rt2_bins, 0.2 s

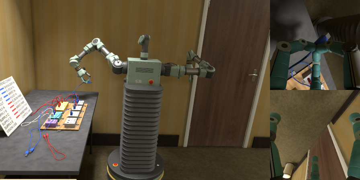R 231 -474 273, 0 0 -100, 100 0 0, 142, tips 0 -82 147, 71 41 147, -71 41 147. L 289 503 173, 12 -53 -84, 17 -83 54, 2, tips 0 10 129, 8 -2 133, -9 -1 133. Base. Camera -1807 252 719, 96 -10 -27, -9 -99 7

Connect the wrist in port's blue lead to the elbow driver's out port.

0 128 128 128 128 128 128 0 128 128 128 128 128 128 128 128 128 128 134 162 128 128 128 255 128 127 128 128 128 128 128 128 128 128 128 128
